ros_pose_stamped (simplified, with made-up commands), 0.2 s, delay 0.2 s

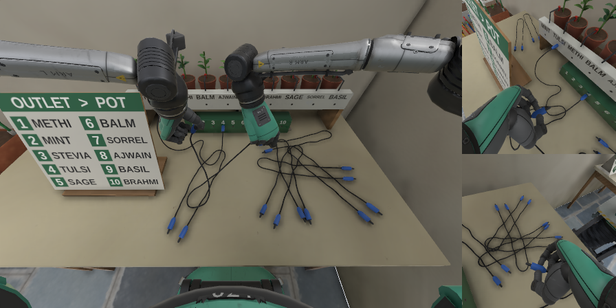R 481 -94 155, 41 -5 -91, -81 -48 -34, 2, tips 18 34 106, 18 57 108, 6 44 63, -10 42 56, -22 41 51. L 465 95 194, 29 -50 -81, -25 -86 44, 0, tips 19 -37 106, 19 -60 107, 7 -45 62, -10 -44 56, -23 -42 51. Base. Head 0 43. Camera 136 0 490, 64 0 -77, 0 -100 0
right_pose: {position: {x: 0.4815, y: -0.0942, z: 0.1551}, orientation: {x: -0.839, y: 0.500, z: -0.195, w: 0.088}}
right_gripper: {position: 0.0021}
right_thumb: {thumb_x: 0.0177, thumb_y: 0.0338, thumb_z: 0.1060}
right_index: {index_x: 0.0184, index_y: 0.0574, index_z: 0.1077}
right_middle: {middle_x: 0.0064, middle_y: 0.0444, middle_z: 0.0631}
right_ring: {ring_x: -0.0104, ring_y: 0.0420, ring_z: 0.0563}
right_little: {little_x: -0.0217, little_y: 0.0409, little_z: 0.0512}
left_pose: {position: {x: 0.4650, y: 0.0945, z: 0.1937}, orientation: {x: 0.949, y: -0.088, z: 0.175, w: 0.249}}
left_gripper: {position: 0.0004}
left_thumb: {thumb_x: 0.0190, thumb_y: -0.0371, thumb_z: 0.1056}
left_index: {index_x: 0.0188, index_y: -0.0598, index_z: 0.1069}
left_middle: {middle_x: 0.0067, middle_y: -0.0452, middle_z: 0.0624}
left_ring: {ring_x: -0.0105, ring_y: -0.0437, ring_z: 0.0558}
left_little: {little_x: -0.0227, little_y: -0.0424, little_z: 0.0509}
base: {forward: 0.0000, left: 0.0000, turn_left: 0.000}
head: {pan: 0.001, tilt: 0.750}

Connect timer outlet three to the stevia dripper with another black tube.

right_pose: {position: {x: 0.5240, y: -0.1122, z: 0.1827}, orientation: {x: -0.883, y: 0.404, z: -0.194, w: 0.139}}
right_gripper: {position: 0.0000}
right_thumb: {thumb_x: 0.0183, thumb_y: 0.0386, thumb_z: 0.1037}
right_index: {index_x: 0.0194, index_y: 0.0508, index_z: 0.1037}
right_middle: {middle_x: 0.0064, middle_y: 0.0445, middle_z: 0.0631}
right_ring: {ring_x: -0.0107, ring_y: 0.0422, ring_z: 0.0561}
right_little: {little_x: -0.0212, little_y: 0.0409, little_z: 0.0510}
left_pose: {position: {x: 0.5305, y: 0.0804, z: 0.1286}, orientation: {x: 0.957, y: -0.014, z: 0.213, w: 0.196}}
left_gripper: {position: 0.0000}
left_thumb: {thumb_x: 0.0200, thumb_y: -0.0476, thumb_z: 0.1001}
left_index: {index_x: 0.0203, index_y: -0.0497, index_z: 0.1018}
left_middle: {middle_x: 0.0068, middle_y: -0.0452, middle_z: 0.0625}
left_little: {little_x: -0.0223, little_y: -0.0424, little_z: 0.0510}
base: {forward: 0.0000, left: -0.0001, turn_left: 0.000}
